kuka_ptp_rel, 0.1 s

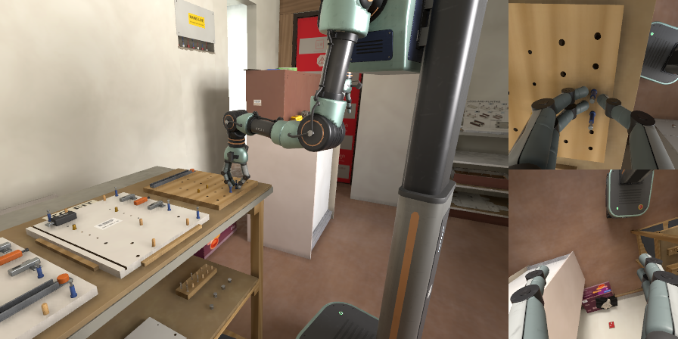R joints -16 87 130 78 -80 -50, 351 -381 279, 0 0 -100, 0 100 0, 126, tips 0 -75 146, 12 74 147, -12 74 147. L joints 0 3 96 6 -91 15, 442 246 51, 10 -4 -99, -96 -26 -8, 12, tips 0 14 145, 12 -15 146, -12 -14 147. Torso joints 900. Base. Camera -255 897 393, 65 -70 -29, -73 -68 0

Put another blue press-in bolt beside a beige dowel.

R: PTP_REL {A1 0.04, A2 -0.07, A3 0.00, A4 -0.03, A5 -0.07, A6 -0.01}
L: PTP_REL {A1 0.04, A2 -0.02, A3 -0.26, A4 -0.02, A5 0.22, A6 -0.03}
L: GRIP(3.3)
L: SET_thumb({thumb_x 0.0, thumb_y -1.6, thumb_z 0.0})
L: SET_index({index_x 0.0, index_y 1.2, index_z 0.0})
L: SET_middle({middle_x 0.0, middle_y 1.5, middle_z 0.0})
